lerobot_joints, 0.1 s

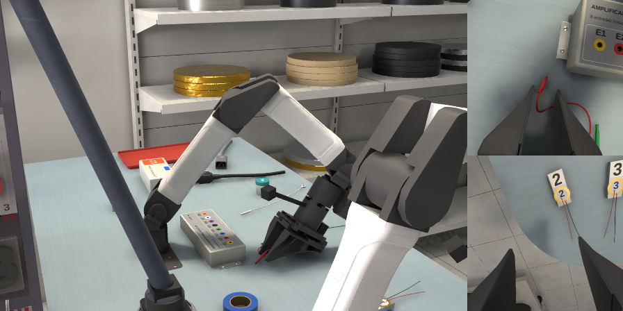R joints 0 23 77 78 89 3, 400 -293 119, 3 1 -100, 5 100 2, 75. L joints 24 37 95 81 77 19, 258 153 20, -57 0 -82, 2 100 -1, 25. Camera -186 -712 557, 37 87 -32, 92 -40 0
{"right_j1.pos": 0.4, "right_j2.pos": 23.3, "right_j3.pos": 76.7, "right_j4.pos": 78.1, "right_j5.pos": 89.2, "right_j6.pos": 3.4, "right_grip.pos": 100, "left_j1.pos": 24.2, "left_j2.pos": 37.0, "left_j3.pos": 94.5, "left_j4.pos": 80.6, "left_j5.pos": 76.7, "left_j6.pos": 19.4, "left_grip.pos": 34}

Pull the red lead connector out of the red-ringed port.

{"right_j1.pos": 0.4, "right_j2.pos": 23.3, "right_j3.pos": 76.7, "right_j4.pos": 78.1, "right_j5.pos": 89.2, "right_j6.pos": 3.4, "right_grip.pos": 100, "left_j1.pos": 24.2, "left_j2.pos": 36.9, "left_j3.pos": 94.5, "left_j4.pos": 80.6, "left_j5.pos": 76.7, "left_j6.pos": 19.6, "left_grip.pos": 61}
